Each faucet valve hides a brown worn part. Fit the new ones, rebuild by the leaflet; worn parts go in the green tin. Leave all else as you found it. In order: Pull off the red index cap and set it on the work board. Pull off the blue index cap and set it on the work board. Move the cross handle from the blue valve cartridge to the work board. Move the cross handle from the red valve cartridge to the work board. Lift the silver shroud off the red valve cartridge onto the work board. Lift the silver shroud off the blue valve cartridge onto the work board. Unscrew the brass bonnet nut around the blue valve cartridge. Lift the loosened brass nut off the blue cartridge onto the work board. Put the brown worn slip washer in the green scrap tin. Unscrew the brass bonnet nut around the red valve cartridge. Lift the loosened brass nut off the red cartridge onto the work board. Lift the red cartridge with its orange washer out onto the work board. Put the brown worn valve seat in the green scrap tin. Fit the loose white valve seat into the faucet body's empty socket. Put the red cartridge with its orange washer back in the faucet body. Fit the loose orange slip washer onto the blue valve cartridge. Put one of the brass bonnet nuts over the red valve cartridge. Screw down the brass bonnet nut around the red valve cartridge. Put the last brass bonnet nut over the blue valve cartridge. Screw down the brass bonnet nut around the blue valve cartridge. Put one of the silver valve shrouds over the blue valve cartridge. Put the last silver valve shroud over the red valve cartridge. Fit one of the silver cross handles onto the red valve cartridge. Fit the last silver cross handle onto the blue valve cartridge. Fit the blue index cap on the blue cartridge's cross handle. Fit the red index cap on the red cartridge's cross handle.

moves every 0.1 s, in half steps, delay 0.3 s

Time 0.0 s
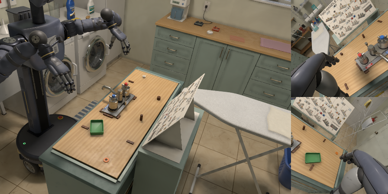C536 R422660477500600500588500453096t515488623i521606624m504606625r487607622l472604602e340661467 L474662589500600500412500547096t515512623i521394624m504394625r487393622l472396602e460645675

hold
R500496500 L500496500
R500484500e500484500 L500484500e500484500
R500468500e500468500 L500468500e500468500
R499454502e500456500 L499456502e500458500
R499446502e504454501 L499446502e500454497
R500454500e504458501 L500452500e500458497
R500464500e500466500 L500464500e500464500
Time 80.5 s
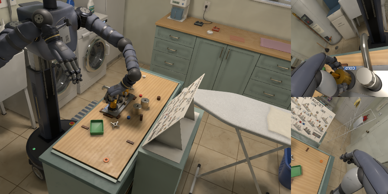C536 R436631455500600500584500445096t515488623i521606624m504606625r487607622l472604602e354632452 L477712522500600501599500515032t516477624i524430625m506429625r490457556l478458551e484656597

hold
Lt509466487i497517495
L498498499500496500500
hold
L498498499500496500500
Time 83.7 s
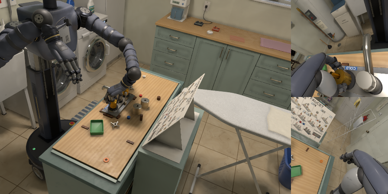C536 R436631455500600500584500445096t515488623i521606624m504606625r487607622l472604602e354632452 L477712522500600500597500523032t515477624i524431625m507429625r490457556l478458551e485657599

hold
L498498499500496500500
hold
hold
hold
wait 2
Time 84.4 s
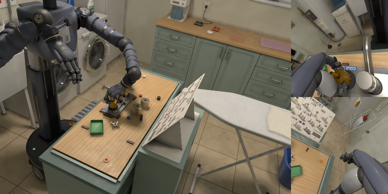C536 R436631455500600500584500445096t515488623i521606624m504606625r487607622l472604602e354632452 L477712522500600500597500523032t515477624i524431625m507429625r490457556l478458551e485657599

Lt511466487i496516495
hold
hold
L500498500500496500500
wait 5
L498498499500496500500
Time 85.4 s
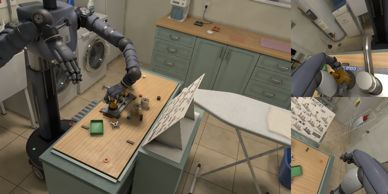C536 R436631455500600500584500445096t515488623i521606624m504606625r487607622l472604602e354632452 L477712522500600500597500524032t515477624i523430625m507429625r490457556l478458551e485657599

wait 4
L500498500498496499500
hold
L500498500500496500500
hold
hold
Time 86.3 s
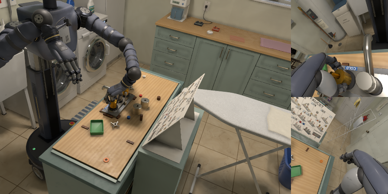C536 R436631455500600500584500445096t515488623i521606624m504606625r487607622l472604602e354632452 L477712522500600500597500525032t515477624i523430625m507429625r490457556l478458551e485657600

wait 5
Lt510465487i497517495m499517494
hold
hold
hold
L498496499500496500500
hold
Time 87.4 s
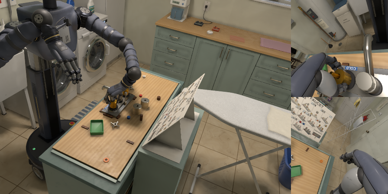C536 R436631455500600500584500445096t515488623i521606624m504606625r487607622l472604602e354632452 L477712522500600500597500525032t515477624i523430625m506429625r490457556l478458551e485657600

hold
hold
hold
L499498502500496500500
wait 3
L500498500500496500500
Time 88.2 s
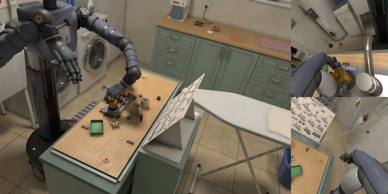C536 R436631455500600500584500445096t515488623i521606624m504606625r487607622l472604602e354632452 L477712522500600500596500526032t515477624i523430625m506429625r490457556l478458551e485657600

hold
L500498500500494500500
hold
hold
L498498499500496500500
hold
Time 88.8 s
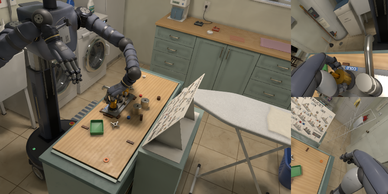C536 R436631455500600500584500445096t515488623i521606624m504606625r487607622l472604602e354632452 L477712522500600500596500528032t515477624i523430625m506429625r490457556l478458551e485657601

hold
L499498502498496499500
hold
L500498500500496500500
hold
L500496500500496500500
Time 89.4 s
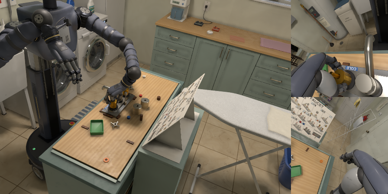C536 R436631455500600500584500445096t515488623i521606624m504606625r487607622l472604602e354632452 L477712522500600500596500529032t515477624i523430625m506429625r490457556l478458551e485657601

Lt509466487i498516495
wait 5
L499496502
hold
hold
hold
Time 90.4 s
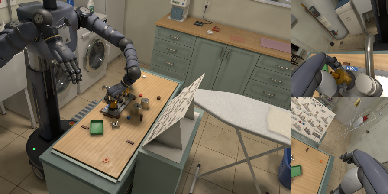C536 R436631455500600500584500445096t515488623i521606624m504606625r487607622l472604602e354632452 L477712522500600500595500530032t515477624i524430625m506429625r490457556l478458551e486657602

L499496502500496500500
hold
hold
hold
L499496502500496500500
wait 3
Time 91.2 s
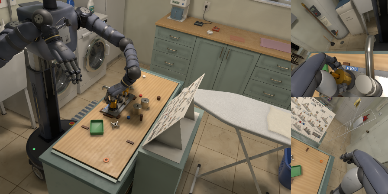C536 R436631455500600500584500445096t515488623i521606624m504606625r487607622l472604602e354632452 L477712522500600500595500531032t515477624i524430625m506429625r490457556l478458551e486657602

L499496502500496500500
hold
L499496502500494500500
hold
L499496502500494500500
hold
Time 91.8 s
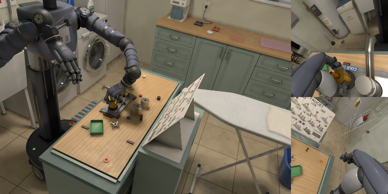C536 R436631455500600500584500445096t515488623i521606624m504606625r487607622l472604602e354632452 L477712522500600500594500533032t515477624i524430625m506429625r490457556l478458551e486657603

L499496502500494500500
hold
hold
hold
L499496502500496500500
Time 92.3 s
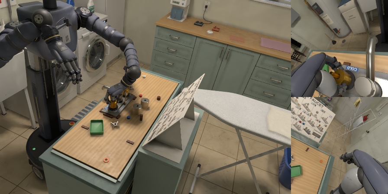C536 R436631455500600500584500445096t515488623i521606624m504606625r487607622l472604602e354632452 L477712522500600500593500536032t514477624i524430625m506429625r490457556l478458551e486658604

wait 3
Lt512466487m500517493
Le504492505
hold
L499496502
hold
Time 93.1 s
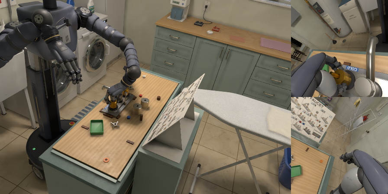C536 R436631455500600500584500445096t515488623i521606624m504606625r487607622l472604602e354632452 L477712522500600500593500536032t514477624i524430625m506429625r490457556l478458551e486657604

hold
L499496502498496499500
hold
hold
hold
hold
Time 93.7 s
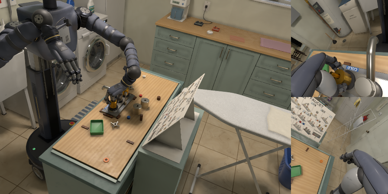C536 R436631455500600500584500445096t515488623i521606624m504606625r487607622l472604602e354632452 L477712522500600500593500537032t515477624i524430625m507429625r490457556l478458551e487657604

hold
L499496502500496500500
hold
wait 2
L499496502500496500500
hold
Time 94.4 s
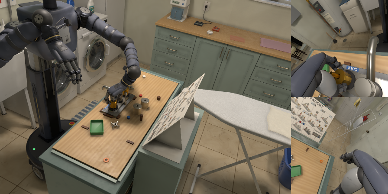C536 R436631455500600500584500445096t515488623i521606624m504606625r487607622l472604602e354632452 L477712522500600500593500538032t515477624i524430625m507429625r490457556l478458551e487657604

L499496502500494500500
hold
hold
L499496502500496500500
L499496502500494500500
hold
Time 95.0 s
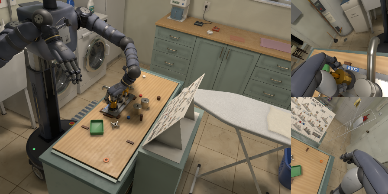C536 R436631455500600500584500445096t515488623i521606624m504606625r487607622l472604602e354632452 L477712522500600500592500540032t515477624i524430625m507429625r490457556l478458551e487657605

hold
hold
L499496502500496500500
hold
L499496502500494500500
hold
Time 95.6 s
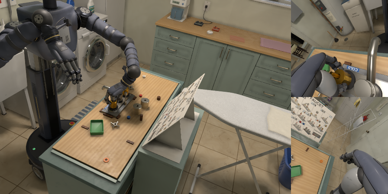C536 R436631455500600500584500445096t515488623i521606624m504606625r487607622l472604602e354632452 L477712522500600500591500541032t515477624i524430625m507429625r490457556l478458551e487657605

hold
L499496502500496500500t512465487
L499496502500494500500
hold
hold
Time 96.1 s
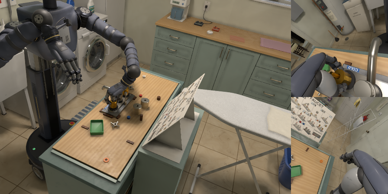C536 R436631455500600500584500445096t515488623i521606624m504606625r487607622l472604602e354632452 L477712522500600500590500543032t515477624i524430625m507429625r490457556l478458551e487657606

L499496502500482500500t511468488i497515496m499516493
L500496500500462500500t511472491i497513497m499514495
L500496500500434500500t509475492i497511497m499512495
L500496503500414500500t506477493i498511497m500511496e516494571
L499496504498408499500t502478494
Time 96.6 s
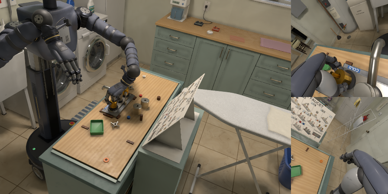C536 R436631455500600500584500445096t515488623i521606624m504606625r487607622l472604602e354632452 L477712522500600500584500555032t520477624i523430625m506430624r490457556l478458551e488658609

L498496503498412499500t500479494m501510496e508496555
L496496502498416499500t499479494
L496496502500418500500
L496496502500416500500t499479494
L499498502498408499500
